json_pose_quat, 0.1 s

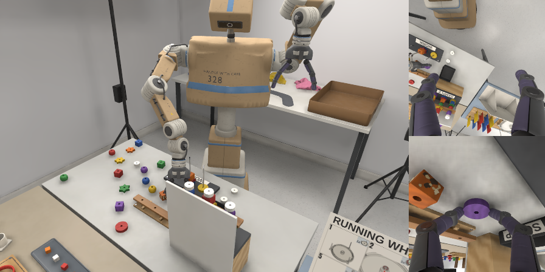R 546 -163 817, 43 8 -90, -17 99 0, 40, tips 0 -29 146, 0 27 146. L 376 251 1284, 3 0 -100, -1 100 0, 126, tips 0 75 146, 0 -74 147. Base. Camera 1410 29 1630, -87 -9 -49, -11 99 1
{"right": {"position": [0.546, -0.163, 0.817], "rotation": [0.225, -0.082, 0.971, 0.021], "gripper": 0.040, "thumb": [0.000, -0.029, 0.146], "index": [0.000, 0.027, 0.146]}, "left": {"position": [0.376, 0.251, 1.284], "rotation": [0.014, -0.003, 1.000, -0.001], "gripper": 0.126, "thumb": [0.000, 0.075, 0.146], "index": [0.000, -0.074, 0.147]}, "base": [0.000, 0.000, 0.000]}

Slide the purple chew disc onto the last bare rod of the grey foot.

{"right": {"position": [0.545, -0.164, 0.825], "gripper": 0.025, "thumb": [0.000, -0.016, 0.142], "index": [0.000, 0.008, 0.140]}}
